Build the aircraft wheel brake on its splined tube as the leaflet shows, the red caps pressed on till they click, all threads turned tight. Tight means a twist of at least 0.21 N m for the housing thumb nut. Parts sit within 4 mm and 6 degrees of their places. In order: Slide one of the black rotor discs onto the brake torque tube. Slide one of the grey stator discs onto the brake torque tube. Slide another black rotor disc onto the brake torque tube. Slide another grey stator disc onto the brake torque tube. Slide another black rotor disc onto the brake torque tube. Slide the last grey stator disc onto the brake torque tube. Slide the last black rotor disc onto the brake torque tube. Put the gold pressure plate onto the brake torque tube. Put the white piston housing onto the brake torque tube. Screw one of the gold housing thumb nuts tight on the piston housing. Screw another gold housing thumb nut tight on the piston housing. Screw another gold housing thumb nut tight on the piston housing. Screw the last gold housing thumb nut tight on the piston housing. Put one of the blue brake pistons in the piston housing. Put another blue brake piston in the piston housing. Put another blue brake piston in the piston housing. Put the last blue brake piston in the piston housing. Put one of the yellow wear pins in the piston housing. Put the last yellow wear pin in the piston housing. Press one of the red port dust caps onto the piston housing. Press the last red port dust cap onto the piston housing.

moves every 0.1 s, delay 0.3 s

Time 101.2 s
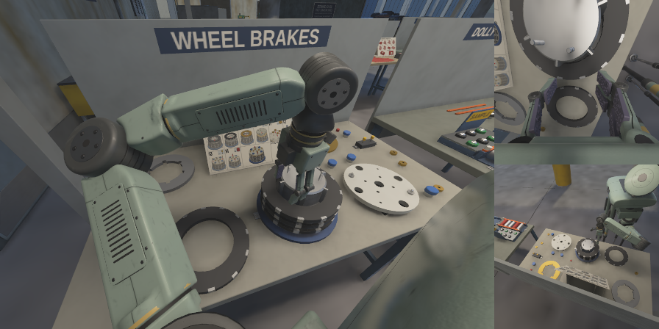C540 R522581328495599512548513413068e440546311 E466540

R446517530500490500500e474501469
R446516529501490500500
R448516529501490500500
R449516529500490500500
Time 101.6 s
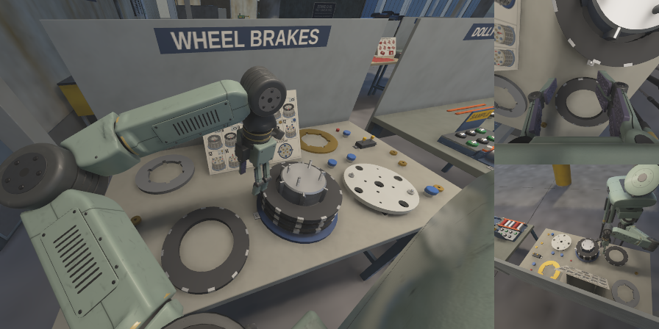C540 R499588341493599510561512421068e424549298 E466540

R449516529500490501500
R448516529500490501500
R447517529500490500500
R449518528500490500500
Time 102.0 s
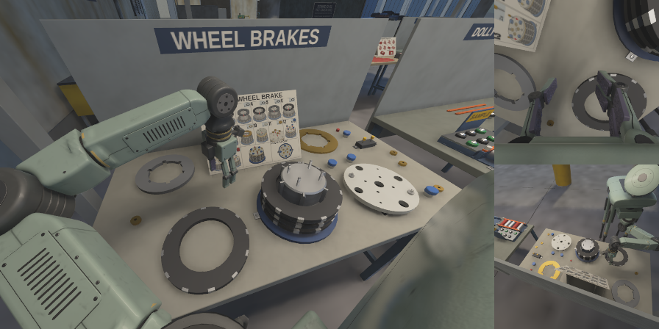C540 R476595354492599508572511431068e416554289 E466540

R450519528501490501500
R454521527501491501500
R461523523501493500500
R472519517501495500500
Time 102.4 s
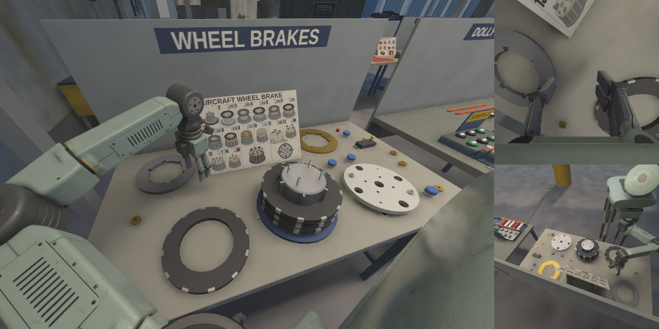C540 R453603366491599506582511443068e413559286 E466540

R482513511500497501500
R492506506500498501500
hold
R501500501
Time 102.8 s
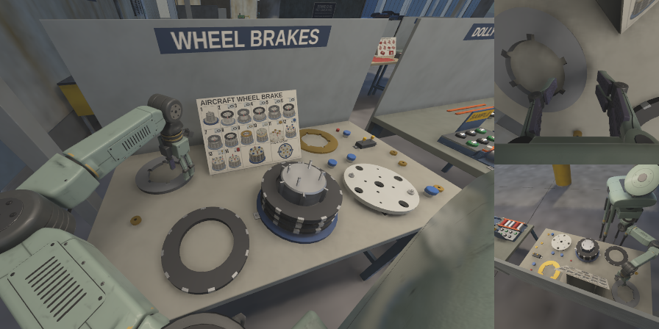C540 R436612375491599505587510453068e412564287 E466540

hold
hold
hold
hold
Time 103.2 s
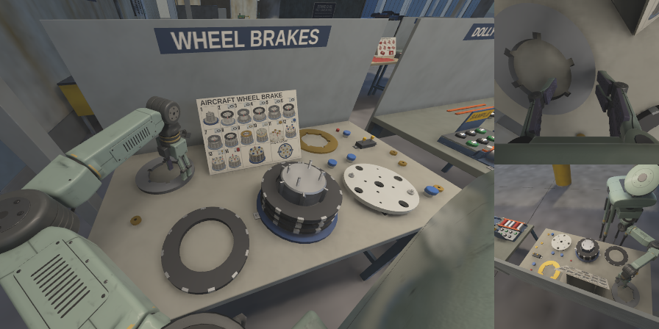C540 R433613377490599505588511454068e413564288 E466540

R502503496500505500500
R503506493500509500494
R502510493501508500500
R501514494500506500500
R501514496e497512498
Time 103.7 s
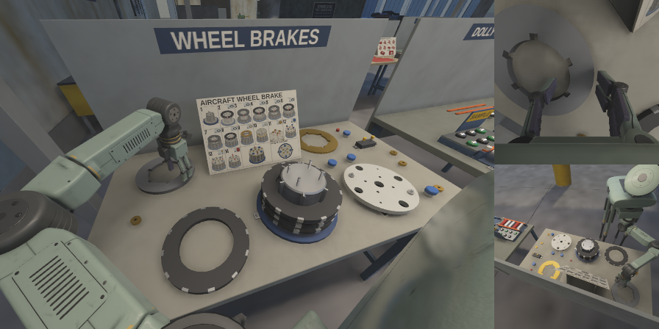C540 R434614376490599506586511450068e412565288 E466540

R501512499500501500500e498510499
R500507500
hold
R500500500
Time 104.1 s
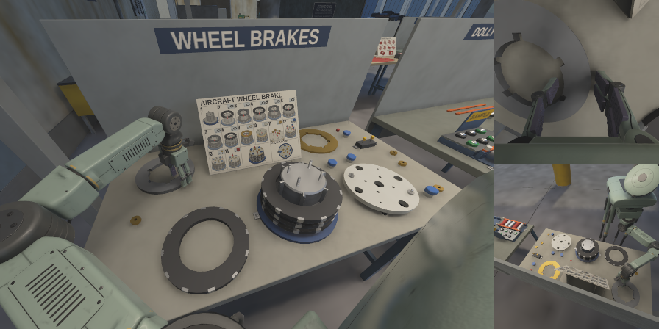C540 R435620374491599507582512444062e410568285 E466540

hold
R500500500500500500473
hold
hold
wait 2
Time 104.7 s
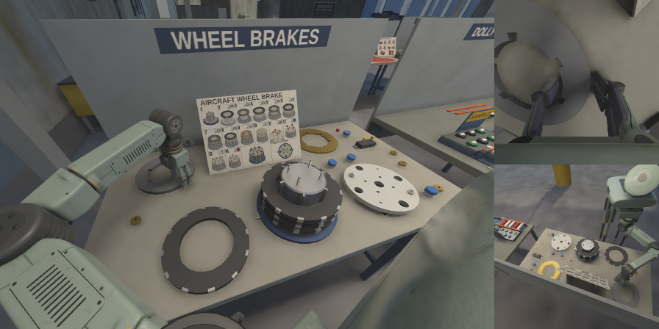C540 R435621374491599507582512444062e410569285 E466540

hold
hold
hold
hold
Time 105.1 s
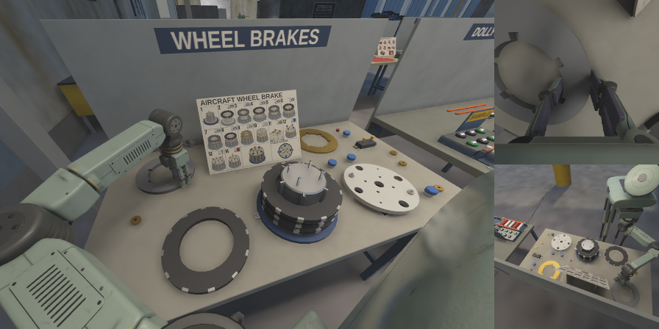C540 R434621374491599507582512444047e410569285 E466540

hold
R500497500499500499500
R499490501497500495500
R498482502494500491500
R494472504491500487500
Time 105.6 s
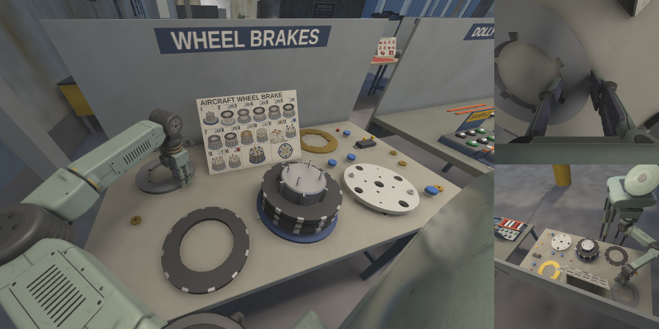C540 R434621374491599507582512444046e410569285 E466540

R492462506489501484500e516479520
R494456503491501486500e518466517
R498453497494501492500e515468508
R507452484498503498500e504473493
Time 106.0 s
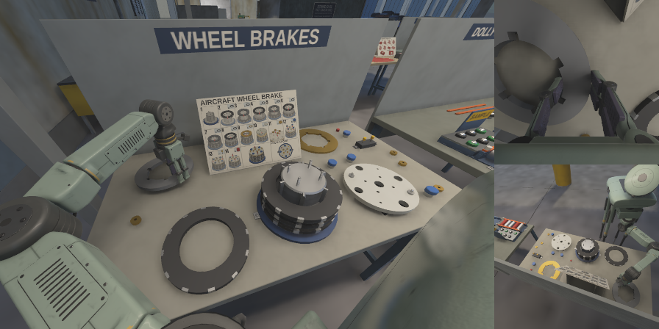C540 R433614375504600497582495443046e413568289 E466540

R517457472500505501500e495476479
R523461467501506502500e492479473
R525463469501506501500e495480478
R529463473501506501500e500479484
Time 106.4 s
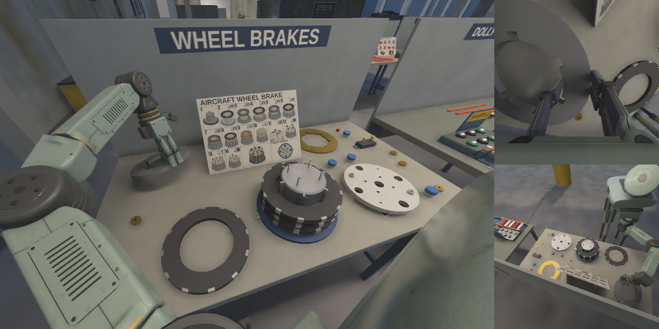C540 R433595373520597486578475443046e418556293 E466540

R533462477501506501500e504480491
R537463482500506501500e509480497
R541466486501506501500e512480502
R546477487501507501500e511484504
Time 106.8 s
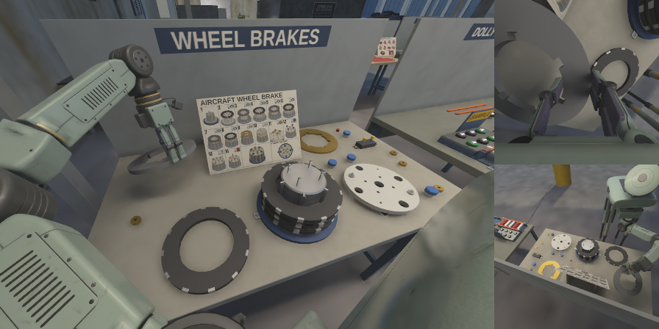C540 R444579359519597485573476436046e416547284 E466540

R550486486501507501500e509490506
R552492485501508501500e509497511
R551494485501508501500e510497512
R553495485501508500500e513493512
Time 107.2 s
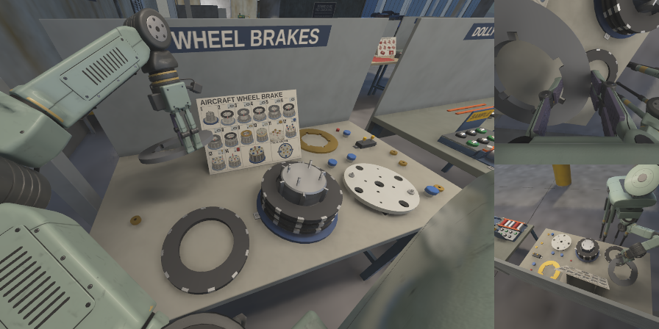C540 R462566352517597482566476429046e420539285 E466540

R552494485502508500500
R551494485502508501500
R552494485502508501500
R552495485501508501500e523497522
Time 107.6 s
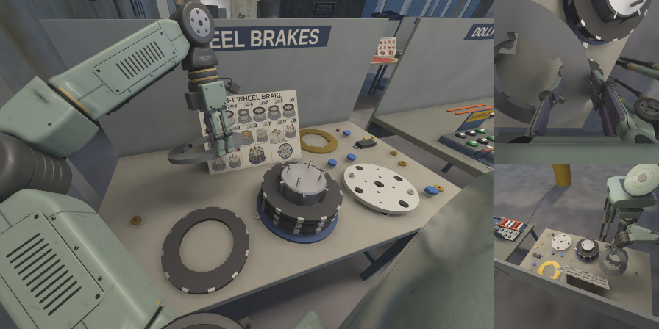C540 R485564346515597480557475422046e425538290 E466540

R552494485501508500500e525502527
R552494485502508500500e528498524
R552494485502508500500e532497523
R551494485502508500500e535496522
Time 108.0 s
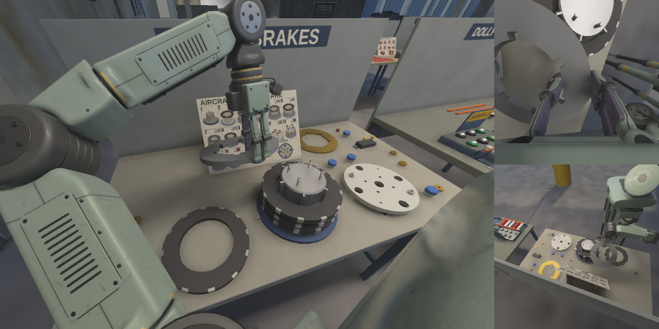C540 R507562339511597479548476415046e434534298 E466540

R551496485501509500500e539501525
R547502486501507500500e537507524
R541508488502505500500
R524514493
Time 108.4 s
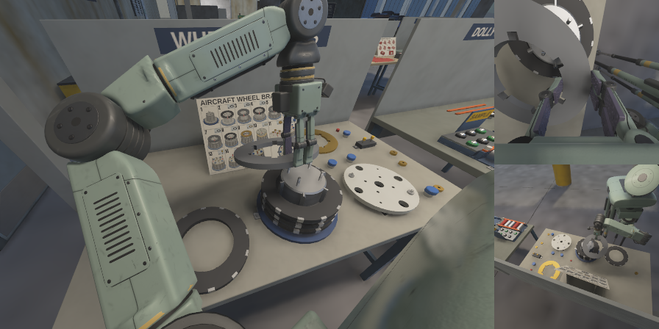C540 R530560332509597478536476410046e449534310 E466540

R509517498502501500500
R501511501
hold
hold
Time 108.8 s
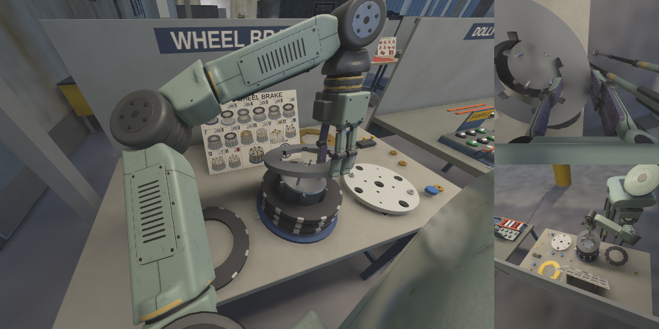C540 R547564327507597477529476407046e461537318 E466540

R499498500
R499498500502500501500
hold
R500498500
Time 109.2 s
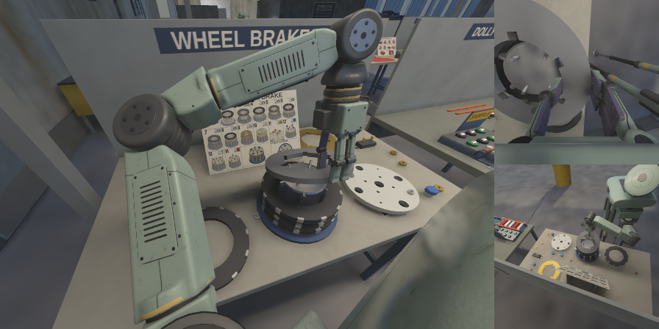C540 R547567327508597477528476407046e461538318 E466540

hold
R500498501502500501500
hold
R500499500503500501500
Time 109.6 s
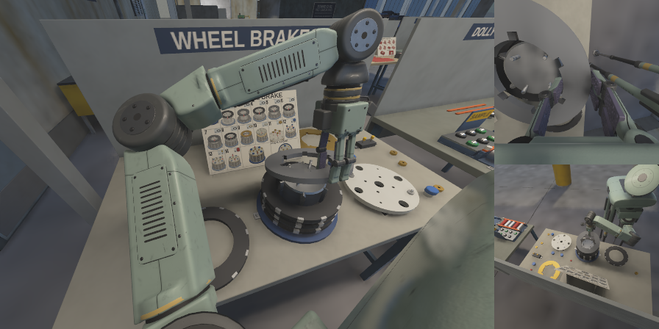C540 R547567327507597477529476407046e461538318 E466540

R500505498505500501500
R501512497507499502500
R501517496509499503500
R502518496510500503500e498506503
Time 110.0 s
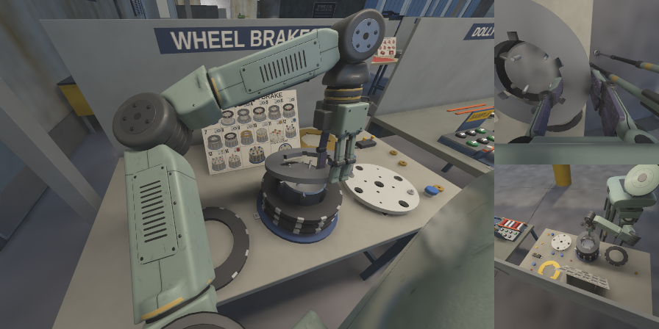C540 R547568327507597479529478407046e461538318 E466540

R502517496512500503500e501512507
R502517496512500504500e501504503
R501514496511500504500e501495498
R501510496510500503500e501492496
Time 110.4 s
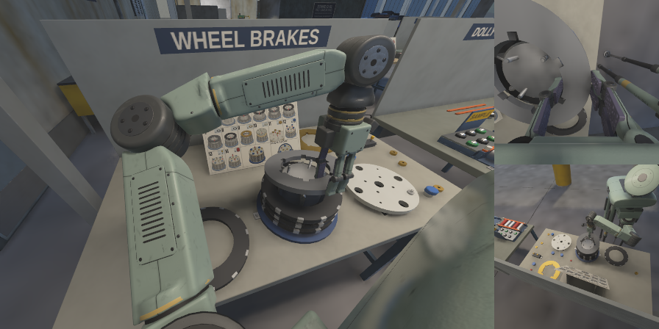C540 R548576325503600491530490405046e460539318 E466540

R500505498e500494497
R500500500503500501500e500496498
R500498500e500498499
Re500498499
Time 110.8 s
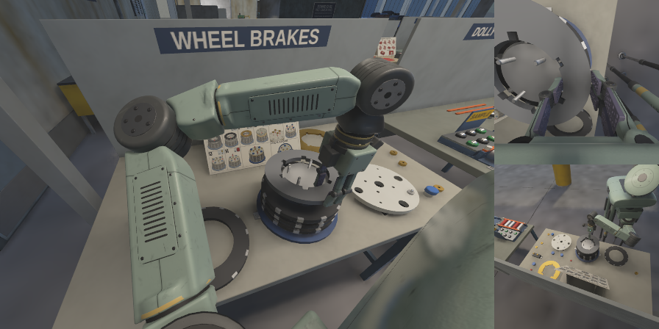C540 R549582324499600505530505405046e460539319 E466540

hold
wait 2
R500500500503500501500
R500502499504500502500e502503503
R500503499505500502500
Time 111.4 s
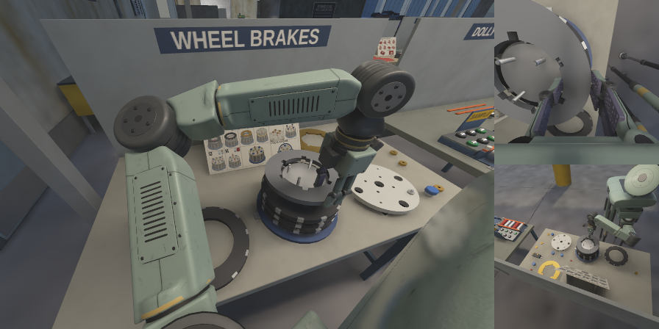C540 R548583324499600505530505405046e460539318 E466540

R501503499505500501500e503507505
R500503500504500501500
R500503499
R500503500
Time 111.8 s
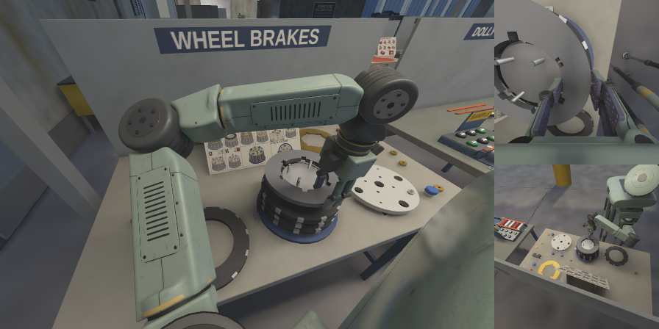C540 R548584324498600508530509405046e461540319 E466540

R500502500
R500500500
hold
hold
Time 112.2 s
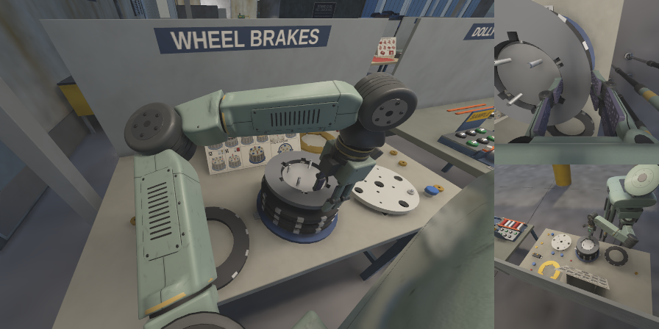C540 R549587324498600509530510405046e461543321 E466540

R499498504
R498498507
R497498508503500501500
R497500509502500501510
R497501509502499501505
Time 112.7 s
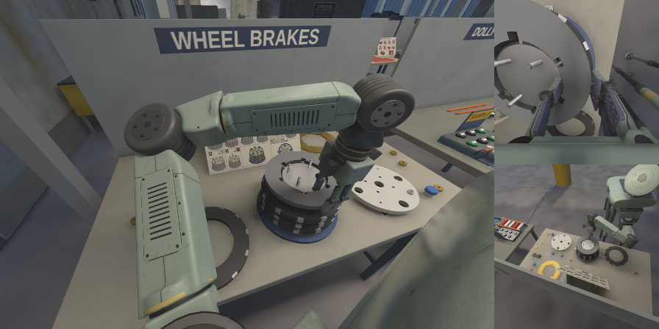C540 R549587324498600509530509405046e461543321 E466540

hold
hold
hold
hold
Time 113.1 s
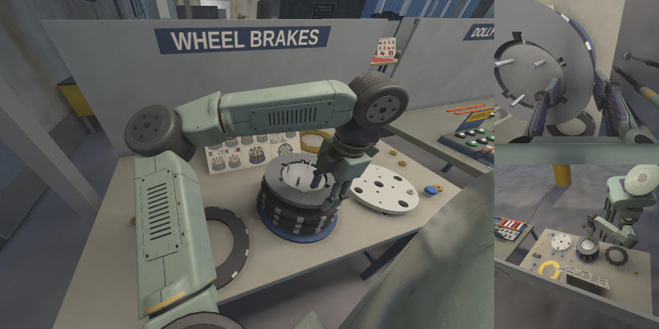C540 R548587325498600508530508405057e461544321 E466540

R498502506503499501500
R498501505508499503500
R498499503514499504500
R499499503517499505500
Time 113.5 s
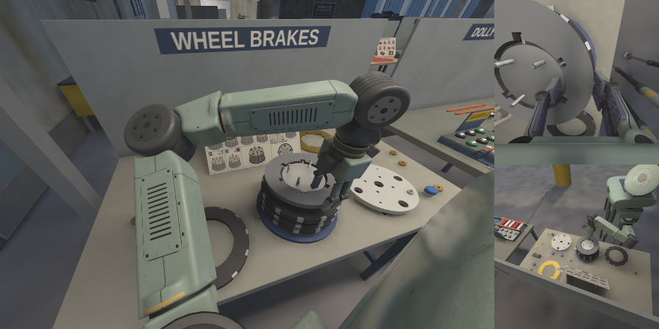C540 R548586325498600508530509405054e461544321 E466540

R499499502517499506476e512485496
R500500499516499506500
R501503497515499505500e517493501
R500510499511499503500e514507508
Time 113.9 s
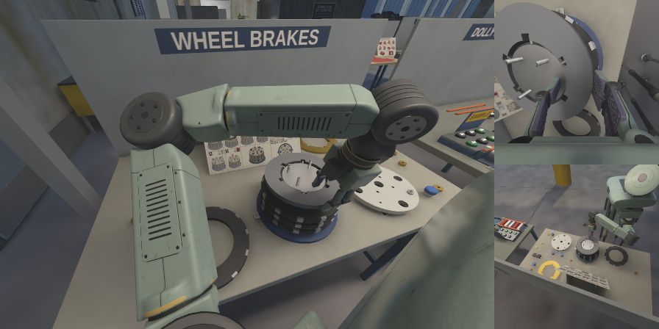C540 R549586324493596526529527408054e463538319 E466540

R499518503e507514510
R497519507
R498516507
R497514507
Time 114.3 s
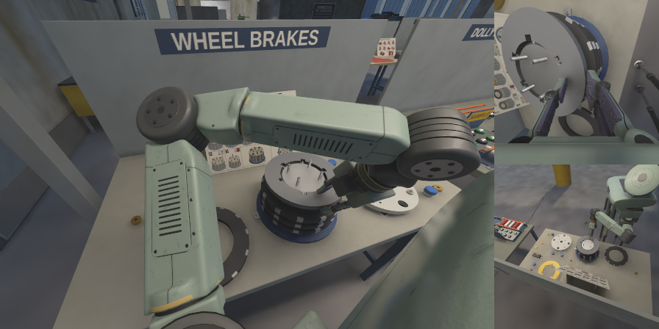C540 R550587321488590541527543414033e470536321 E466540

R497512507
R497509507
hold
R497503507502499501500
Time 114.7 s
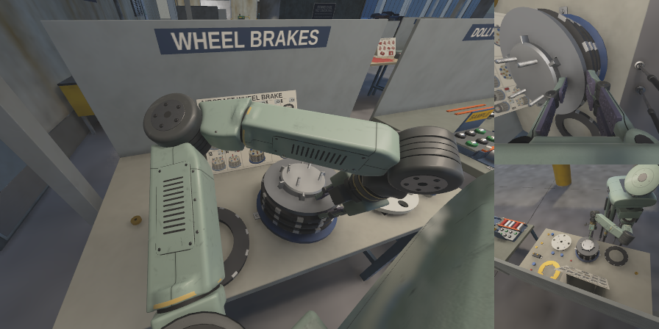C540 R550593321488591541527542414033e470539322 E466540

hold
hold
R500500498
R502498490501499500500
R504493486492500497500
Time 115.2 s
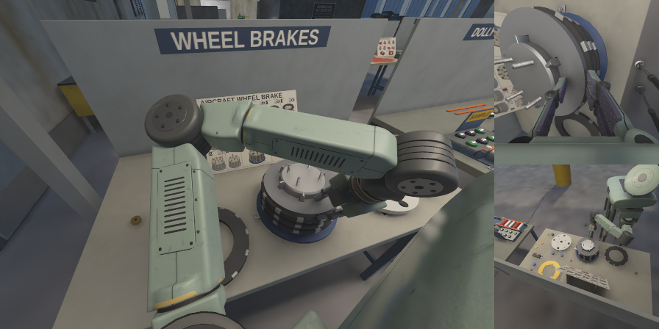C540 R550594321488591540527542413033e470540323 E466540

R502486486483498495535
R490481492480489493500
R476479498483479493500
R463485503490472495500e459505488
